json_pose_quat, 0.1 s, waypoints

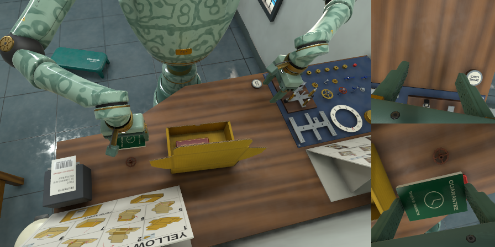R 444 -203 132, 0 0 -100, 1 -100 0, 88. L 314 295 136, 0 -16 -99, -100 -2 0, 70. Base. Camera 710 -75 757, -43 7 -90, 12 99 2
{"right": {"position": [0.444, -0.203, 0.132], "rotation": [0.002, 1.000, 0.006, -0.001], "gripper": 0.088}, "left": {"position": [0.314, 0.295, 0.136], "rotation": [0.056, 0.711, -0.699, 0.058], "gripper": 0.070}, "base": [0.000, 0.000, 0.000]}

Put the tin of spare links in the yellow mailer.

{"right": {"position": [0.445, -0.203, 0.132], "gripper": 0.078}, "left": {"position": [0.271, 0.324, 0.126], "rotation": [0.053, 0.709, -0.702, 0.049]}}
